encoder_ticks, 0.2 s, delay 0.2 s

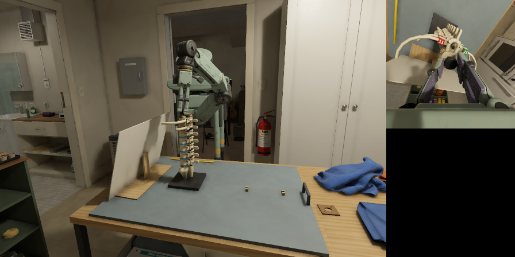R joints -57 123 64 69 68 110 -141, 742 107 1214, 22 -5 -98, 89 42 17, 29. Torso joints 620. Base. Camera 1627 413 1355, -93 -28 -24, -27 96 -4
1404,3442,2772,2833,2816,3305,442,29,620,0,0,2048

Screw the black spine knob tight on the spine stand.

1428,3400,2715,2836,2877,3349,1019,25,621,0,0,2048
